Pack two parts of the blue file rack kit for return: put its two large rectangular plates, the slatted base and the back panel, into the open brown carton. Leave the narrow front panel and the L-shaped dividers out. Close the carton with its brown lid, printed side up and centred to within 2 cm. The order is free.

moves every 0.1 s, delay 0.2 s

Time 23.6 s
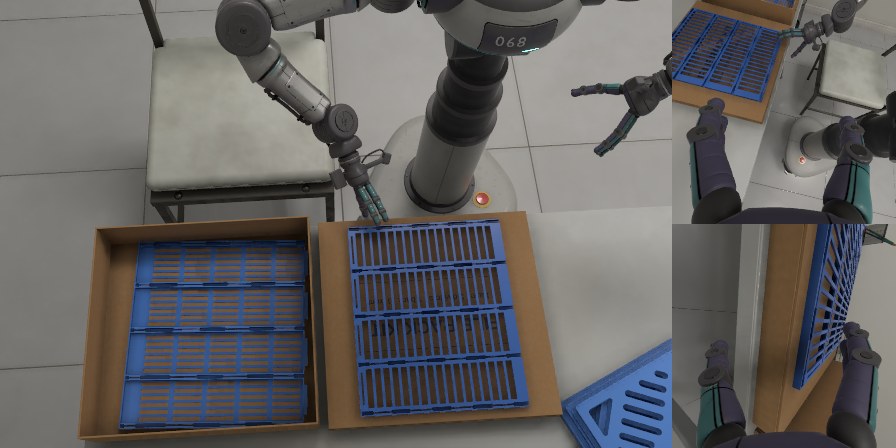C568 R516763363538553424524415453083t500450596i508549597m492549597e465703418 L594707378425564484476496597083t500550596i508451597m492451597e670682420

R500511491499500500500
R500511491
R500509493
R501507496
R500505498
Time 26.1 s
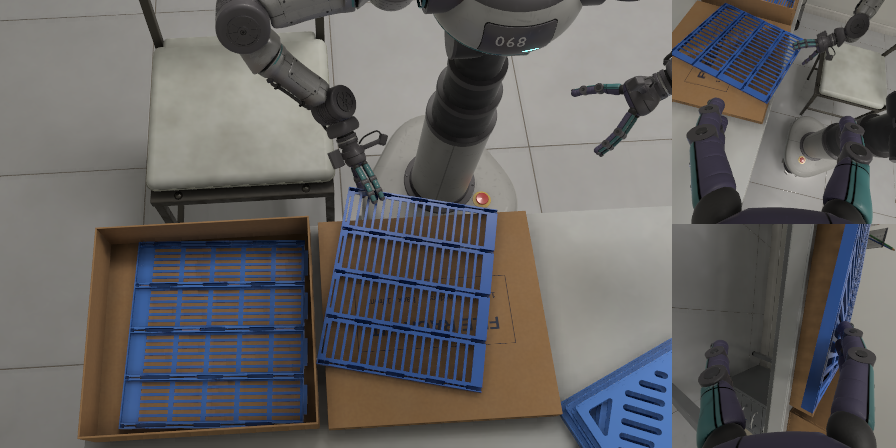C568 R516767376538552423523414454083t500450596i508544599m492545599e464704422 L594707378425564484476496597083t500550596i508451597m492451597e670682420

hold
Rt500502500i500501499m500501499
R498498498497500498500t500505500i500496500m500496500
R496496497494499497500
R495495496493499496500t500504500i500496500m500496500
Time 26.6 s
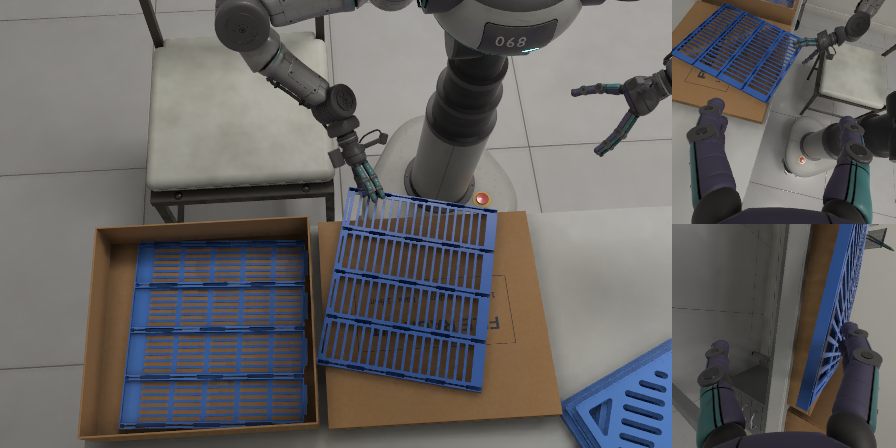C568 R515767375539550422523413456083t500452596i508546597m492547597e464704422 L594707378425564484476496597083t500550596i508451597m492451597e670682420

R495495496493499496500t500504500i500496500m500496500
R496495496493499496500i500496500m500496500
R496496496493499496500t500503500i500496500m500496500
R495496496493499496500t500503499i500496499m500496499
R495495497493499496500i500496500
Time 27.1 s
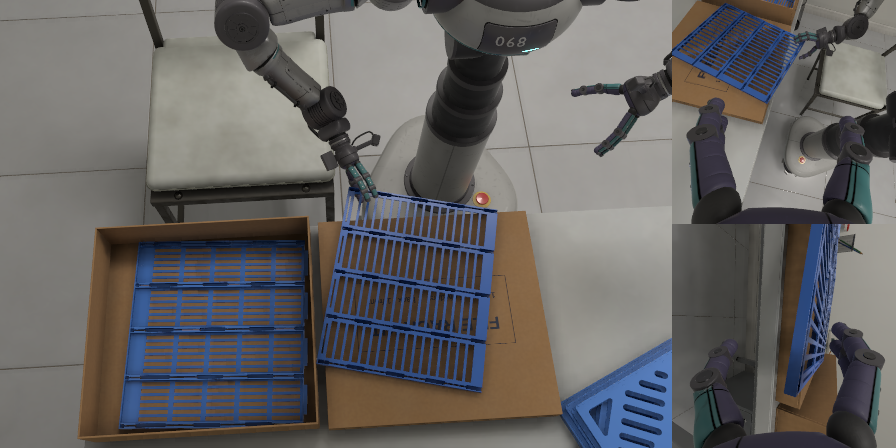C568 R513764373544536417517407468070t500458597i508540597m492540597e464704423 L594707378425564484476496597083t500550596i508451597m492451597e670682420

R496495497493499496500t500503500i500496500m500496500
R496495496493499496500t500503500i500495500m500495500
R496495496493499497500t500504500m500494500
R496496497493499497500i500496500m500495500
R497498498t500503500i500495500m500495500
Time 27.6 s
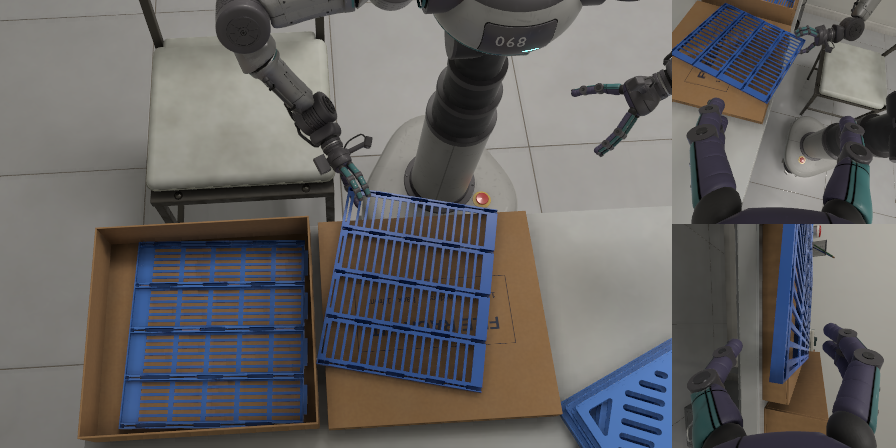C568 R511761371547521415510402481059t500463596i508533597m492533597e464705422 L594707378425564484476496597083t500550596i508451597m492451597e670682420

R499499499499500499500t500503500i500495500m500495500
Rt500504500i500495500m500495500
Rt500504500i500495500m500495500
Rt500504500i500495500m500495500
Rt500504500i500495500m500495500
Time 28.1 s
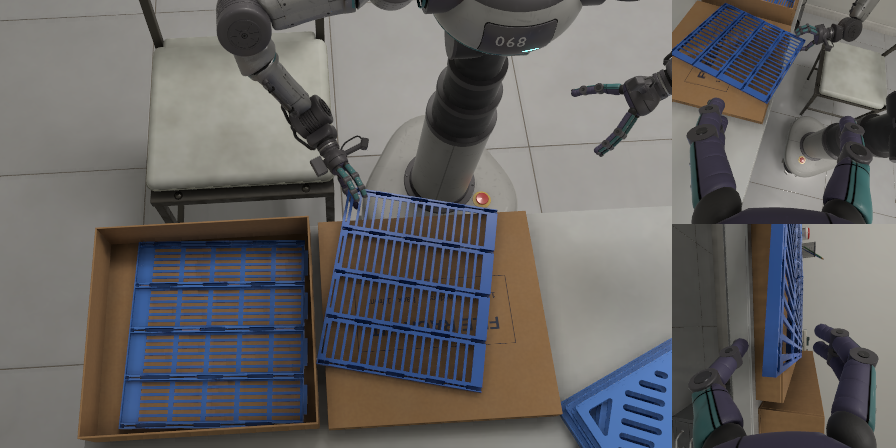C568 R510761370548517414508401485048t500467596i508527597m492527597e464705421 L594707378425564484476496597083t500550596i508451597m492451597e670682420

Rt500504500i500495500m500495500
Rt500504500i500495500m500495500
Rt500505500i500495500m500495500
Rt500505500i500495500m500495500
Rt500505500i500495500m500495500
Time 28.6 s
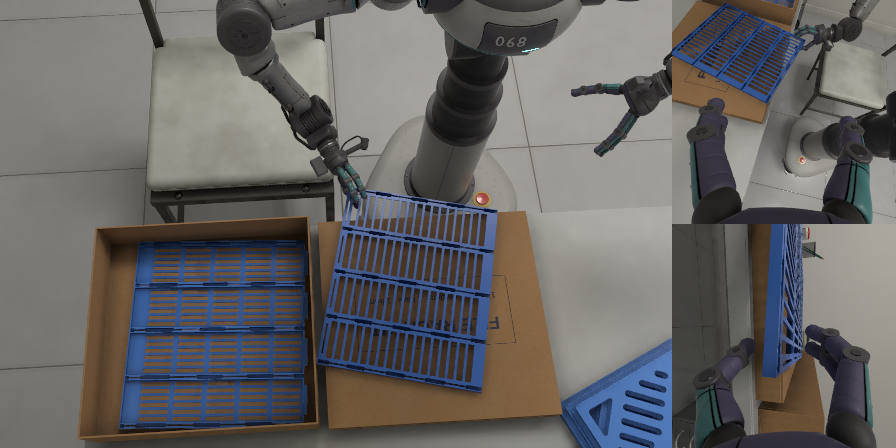C568 R510761370548517414508402485035t500473596i508520597m492520597e464705421 L594707378425564484476496597083t500550596i508451597m492451597e670682420

Rt500505500i500495500m500495500
Rt500505500i500495500m500495500
Rt500505500i500495500m500495500
Rt500505500i500495500m500495500
Rt500505500i500494500m500495500
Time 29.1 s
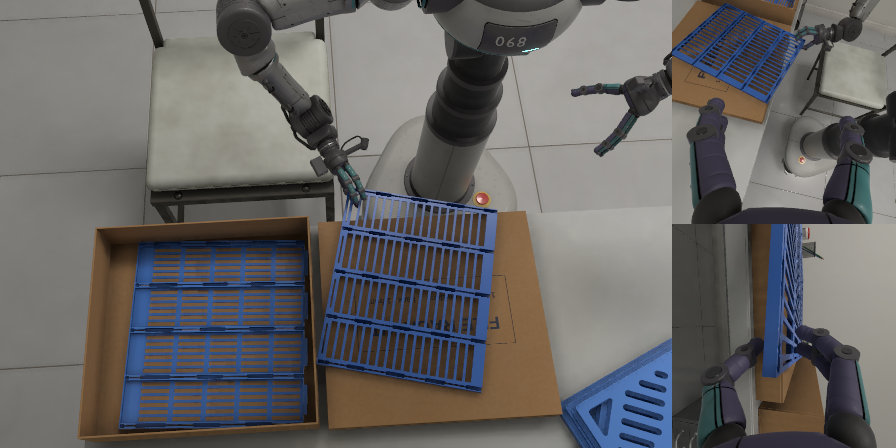C568 R510761370548517414508402485021t500480596i508513597m492513597e464705421 L594707378425564484476496597083t500550596i508451597m492451597e670682420

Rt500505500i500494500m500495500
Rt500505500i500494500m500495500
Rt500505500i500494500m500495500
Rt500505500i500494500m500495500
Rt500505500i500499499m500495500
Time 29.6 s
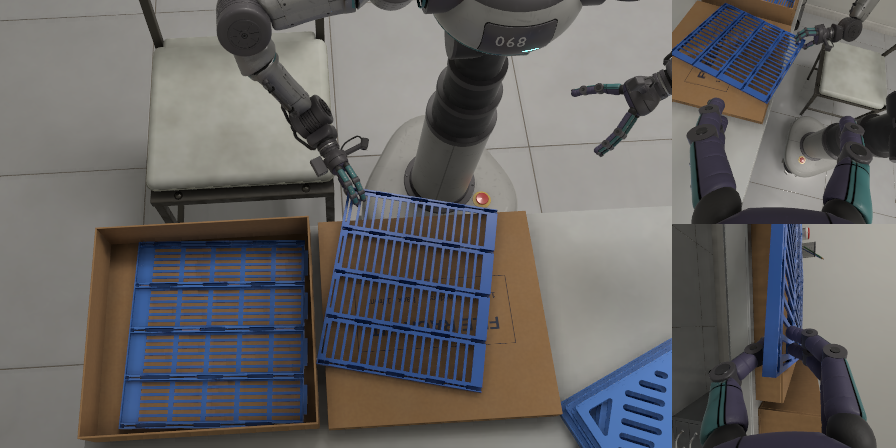C568 R510761370548517414508401485007t500488596i508506597m492506597e464705421 L594707378425564484476496597083t500550596i508451597m492451597e670682420

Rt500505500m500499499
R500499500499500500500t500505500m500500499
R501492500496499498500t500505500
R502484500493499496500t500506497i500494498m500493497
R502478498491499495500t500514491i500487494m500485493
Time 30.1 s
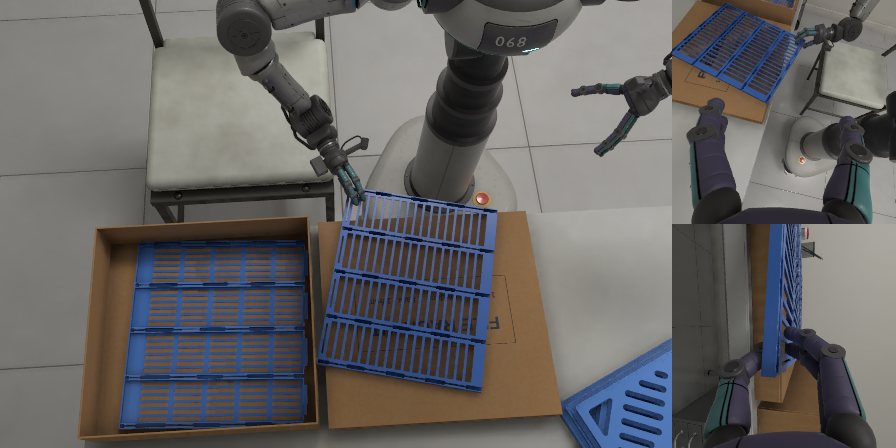C568 R510759370549514414507401488001t500493597i508506597m492506597e464705422 L594707378425564484476496597083t500550596i508451597m492451597e670682420

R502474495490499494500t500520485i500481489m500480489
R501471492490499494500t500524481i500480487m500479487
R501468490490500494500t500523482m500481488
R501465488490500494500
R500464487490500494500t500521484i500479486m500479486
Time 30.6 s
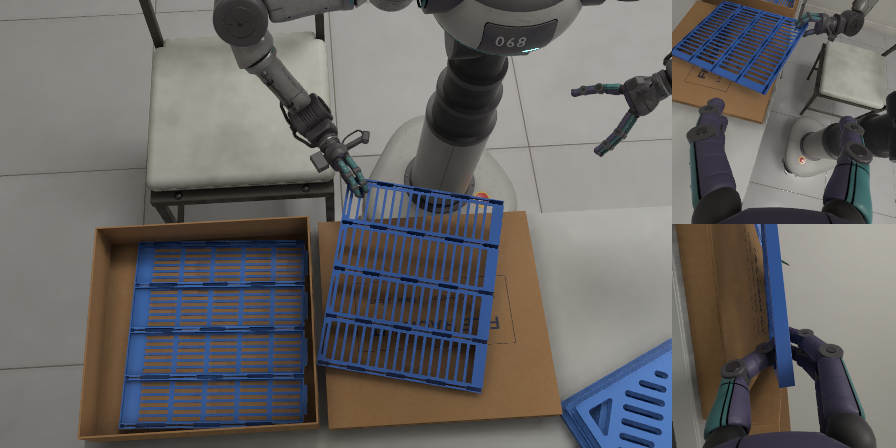C568 R511744367550493414497400506000t500496594i508504596m492503597e463702425 L594707378425564484476496597083t500550596i508451597m492451597e670682420

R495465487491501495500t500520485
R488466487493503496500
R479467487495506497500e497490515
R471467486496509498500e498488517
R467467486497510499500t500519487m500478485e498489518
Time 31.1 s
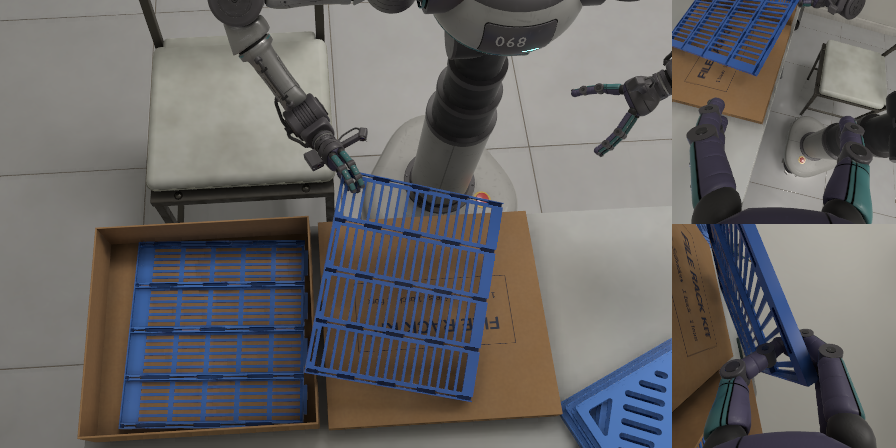C568 R506725360545477414489403520000t500497594i508504597m492503597e462698431 L594707378425564484476496597083t500550596i508451597m492451597e670682420

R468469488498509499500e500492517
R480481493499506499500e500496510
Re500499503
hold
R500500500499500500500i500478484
